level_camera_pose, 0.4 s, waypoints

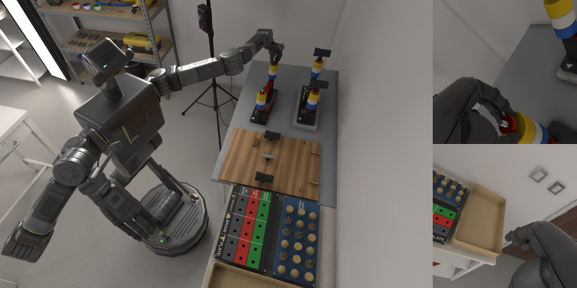R -253 677 277, 0 100 0, 84 0 -54, 96, tips 15 -12 123, 21 106 124, 4 106 125, -13 107 122, -28 104 102. L 294 898 1285, -1 100 -1, -73 -1 -68, 17, tips 16 -31 124, 23 -64 125, 6 -62 124, -9 -40 63, -21 -39 57. Base. Camera 1126, -4 79 61, 100 5 0
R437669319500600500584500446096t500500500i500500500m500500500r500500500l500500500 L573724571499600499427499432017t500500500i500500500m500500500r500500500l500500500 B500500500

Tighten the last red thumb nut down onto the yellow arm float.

R437669320 L574724572500600500402500481002t501487496i499506499m500505499r500500497l501500498
